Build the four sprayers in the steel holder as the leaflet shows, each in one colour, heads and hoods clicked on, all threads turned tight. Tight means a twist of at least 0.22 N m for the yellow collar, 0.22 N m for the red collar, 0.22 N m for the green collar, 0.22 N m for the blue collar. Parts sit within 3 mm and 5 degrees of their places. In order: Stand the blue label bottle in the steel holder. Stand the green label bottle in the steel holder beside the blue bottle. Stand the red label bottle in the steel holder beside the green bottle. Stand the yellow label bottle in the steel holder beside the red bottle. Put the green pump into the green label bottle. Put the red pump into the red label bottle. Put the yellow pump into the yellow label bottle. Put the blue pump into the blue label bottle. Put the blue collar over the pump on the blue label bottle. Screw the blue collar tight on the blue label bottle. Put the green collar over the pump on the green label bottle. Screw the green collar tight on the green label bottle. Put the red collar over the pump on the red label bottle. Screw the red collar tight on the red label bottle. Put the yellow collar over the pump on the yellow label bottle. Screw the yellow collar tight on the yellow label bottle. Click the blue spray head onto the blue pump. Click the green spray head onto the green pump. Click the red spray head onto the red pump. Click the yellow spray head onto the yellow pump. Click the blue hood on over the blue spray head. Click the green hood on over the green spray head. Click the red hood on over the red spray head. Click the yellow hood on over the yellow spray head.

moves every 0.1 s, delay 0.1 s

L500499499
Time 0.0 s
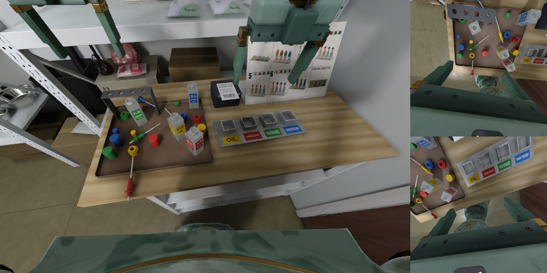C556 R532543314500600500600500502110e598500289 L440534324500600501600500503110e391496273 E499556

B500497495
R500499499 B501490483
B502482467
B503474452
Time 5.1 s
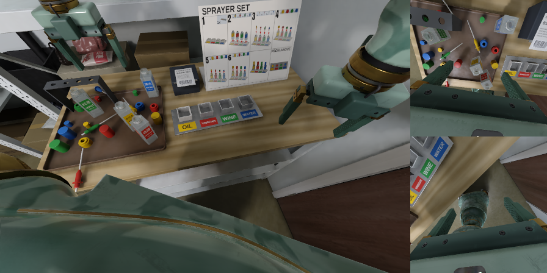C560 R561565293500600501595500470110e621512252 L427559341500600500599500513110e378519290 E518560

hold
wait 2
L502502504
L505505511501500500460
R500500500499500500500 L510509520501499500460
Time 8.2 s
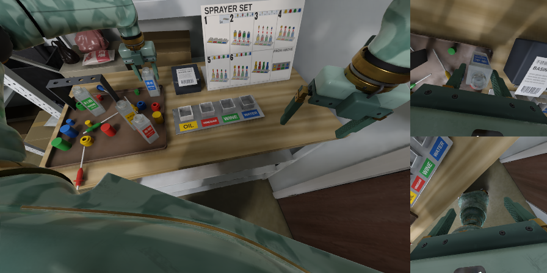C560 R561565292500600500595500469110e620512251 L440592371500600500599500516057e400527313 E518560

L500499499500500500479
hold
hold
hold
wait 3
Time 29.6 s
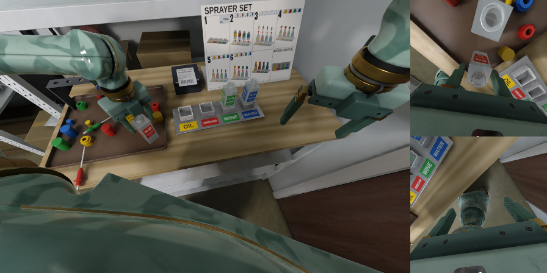C560 R561565293500600500595500469110e620512251 L448592313500600500567500574058e380528294 E518560

hold
hold
hold
L500499500500500499477
hold
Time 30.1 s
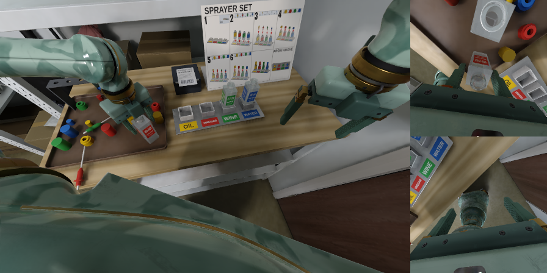C560 R561565293500600500595500469110e620512251 L448593313500600500567500574058e380528294 E518560

hold
L500500499
hold
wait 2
L500496500
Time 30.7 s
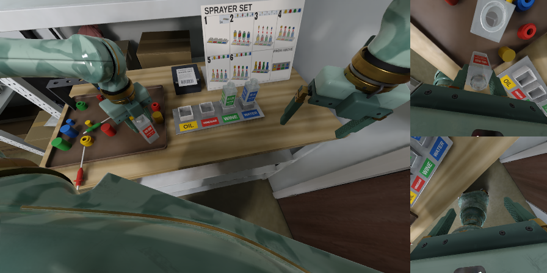C560 R561565293500600500595500469110e620512251 L448593313501600500567500574044e379528294 E518560

L500490500
L503483501501501500500
L508479504500503501500
L522480513500508501500
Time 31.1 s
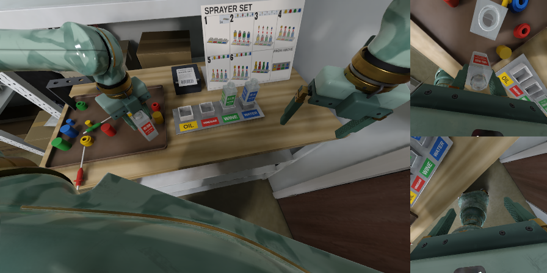C560 R561565293500600500595500469110e621512252 L450587313501600500568499573044e379527294 E518560

L537483523500512500500
L547488528499515499500
L552492531500517499500
L553495532501517499500
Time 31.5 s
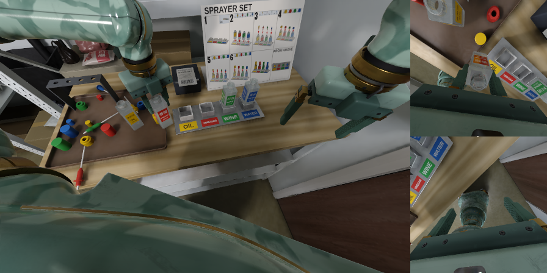C560 R561565292500600500595500469110e620512251 L466581324500600499581501558044e393520307 E518560

L553497532500517498500
L552500531500516498500
L549502530501515499500
L539503523501513499500
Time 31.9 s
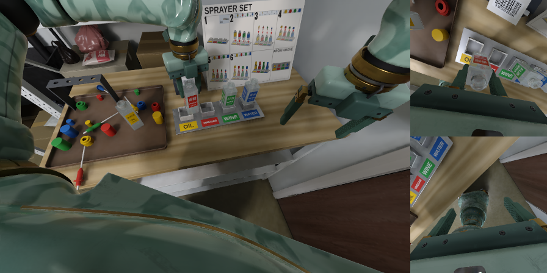C560 R561565292500600500595500469110e620512251 L489580338500600498593501536044e417518320 E518560

L528504516501509499500
L515504510501505499500
L506503505
hold
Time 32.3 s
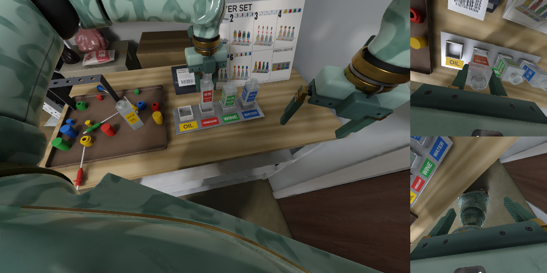C560 R561565292500600500595500469110e620512251 L500582345500600498597500525044e431521324 E518560

L500500500
hold
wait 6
L500504499500501500500
L500508499
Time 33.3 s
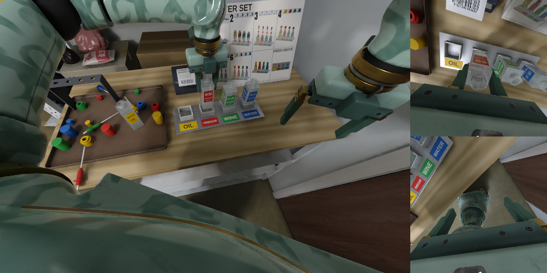C560 R561565292500600500595500469110e620512251 L500582345500600499597500525044e432521324 E518560

L500511499
L500513499500500499500
L500513499
L499512499
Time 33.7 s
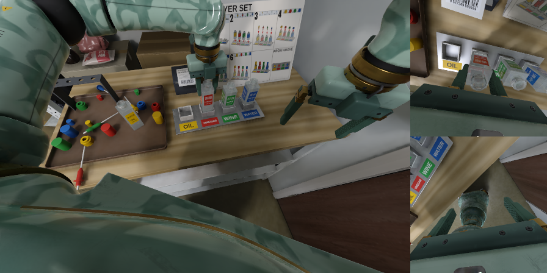C560 R561565293500600500595500469110e620512251 L500587345501600499597500524044e432524324 E518560

L499509499
L500505500
L500502500
hold
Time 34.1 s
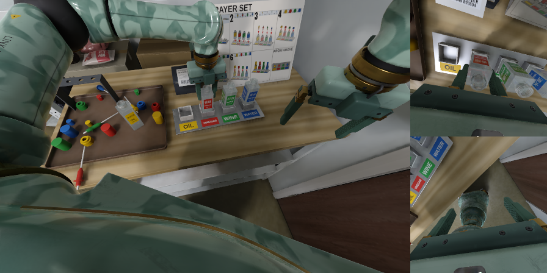C560 R561565293500600500595500469110e620512251 L500591345501600498597499524044e432527324 E518560

hold
L500500500500500500515
hold
hold
hold
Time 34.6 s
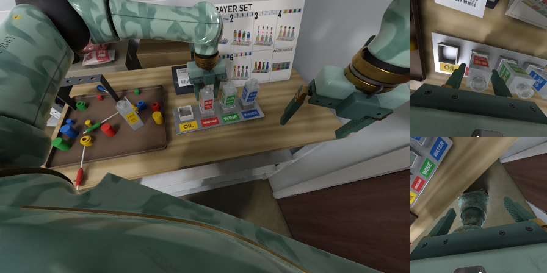C560 R561565293500600500595500469110e620512251 L500592345501600498597499524059e432527325 E518560

L500495499
L500488499
L499476499
L498461499500499501500
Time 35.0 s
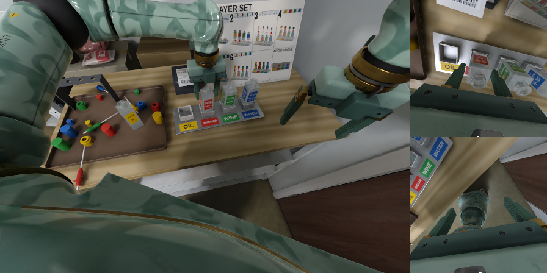C560 R561565292500600500595500469110e620512251 L500589345501600498597499524059e432526324 E518560

L487454497500496501500
L470457493501492500500
L454468489500489500500
L443480486500488501500
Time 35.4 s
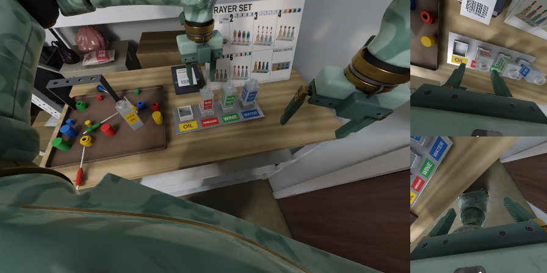C560 R561565293500600500595500469110e620512251 L494571343501600500595499530059e424514321 E518560

L438491485500488501500
L437498485499488501500
L437504484499488501500
L438508484500488501500
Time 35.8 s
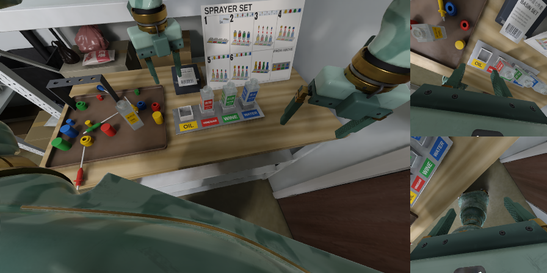C560 R561565293500600500595500469110e620512251 L468566337501600500588499547059e401513310 E518560

L439512485500489502500
L441517486499489502500
L450519488499490501500
L464519491500492501500
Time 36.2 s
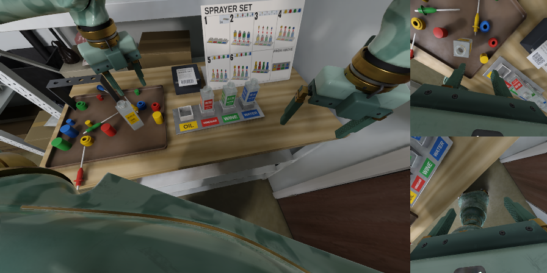C560 R561565293500600500595500469110e620512251 L441571330501600501579499562059e380522293 E518560

L478516494500495501500
L490511497
L497506499
hold
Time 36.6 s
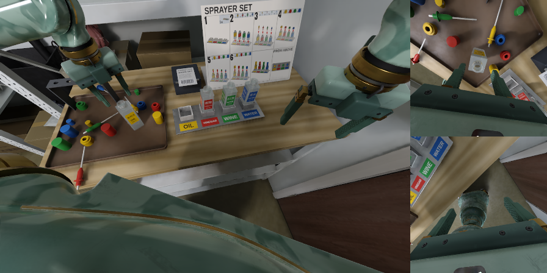C560 R561565293500600500595500469110e621512251 L431578328500600501574499568059e373529284 E518560

hold
hold
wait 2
L500505498
L500512497
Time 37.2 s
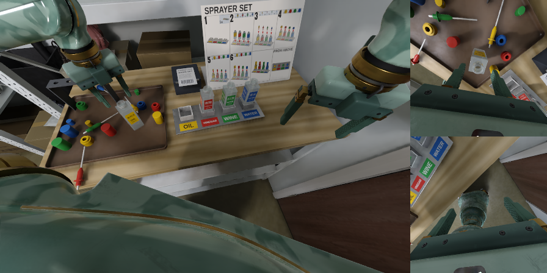C560 R561565293500600500595500469110e620512251 L431579328500600500574500568059e373529284 E518560

L501520498
L501525499
L500522499500501500500
L500515499
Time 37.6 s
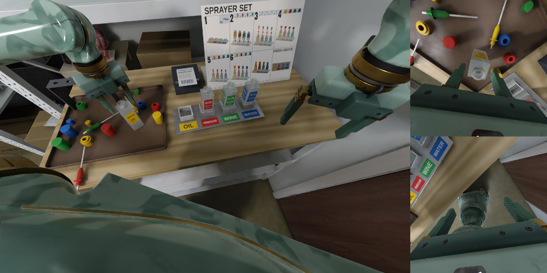C560 R561565293500600500595500469110e620512251 L431587327500600500574500568059e373531284 E518560

L500508500
L500505500
hold
hold
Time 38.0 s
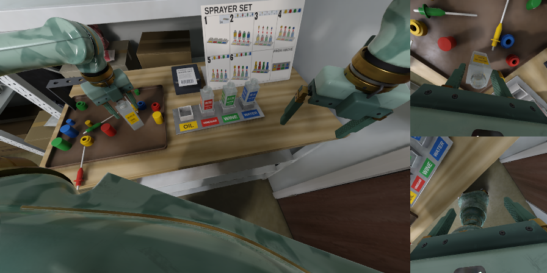C560 R561565293500600500595500469110e620512251 L431592327500600500574500567059e373532284 E518560

hold
L500499500500500500477
hold
hold
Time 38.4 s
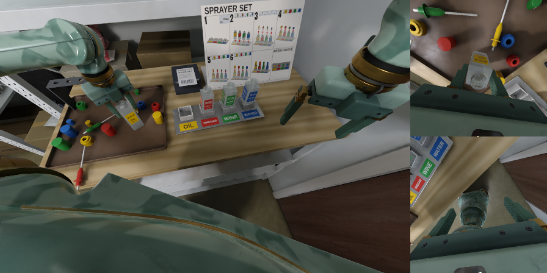C560 R561565293500600500595500469110e620512251 L431592327500600500574500567043e373532284 E518560

hold
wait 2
L500496499500500500490
L500491499
L500484500
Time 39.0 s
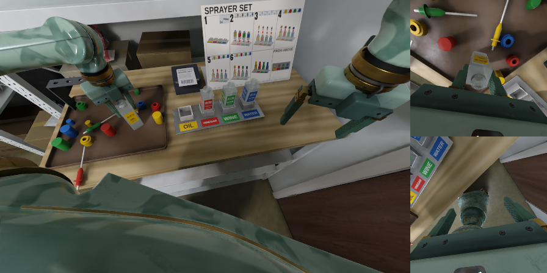C560 R561565292500600500595500469110e620512251 L431591327500600500574500567043e373532284 E518560

L504478501500502500500
L517472504500507500500
L532470507499511500500
L545477510499514500500
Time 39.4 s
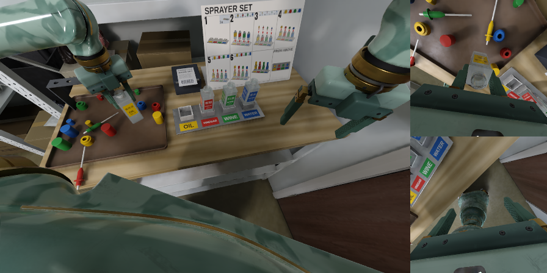C560 R561565293500600500595500469110e621512252 L436581328500600500579500561043e375529287 E518560

L552486512500515499500e536477539
L555493513500515499500e540480538
L555499513500515499500e544486536
L553505512500514498500
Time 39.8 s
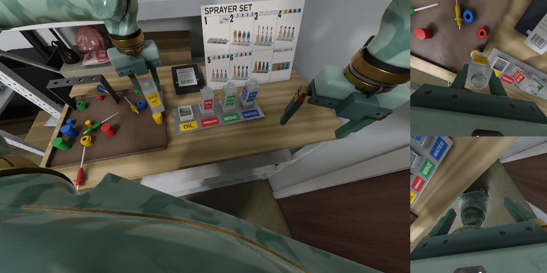C560 R561565293500600500595500469110e620512252 L459575334499600499591501542043e391519304 E518560

L548510511500513498500
L536513508500510499500
L522514505501507499500
L510511503
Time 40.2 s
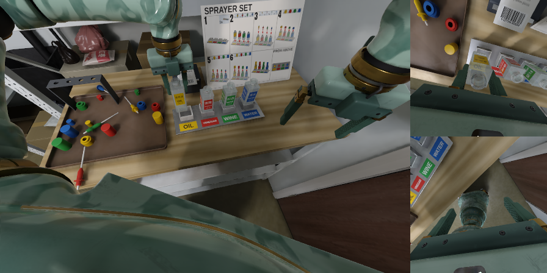C560 R561565293500600500595500469110e620512251 L477580339500600498597501525043e408518316 E518560

L503507501500501499500
hold
hold
hold
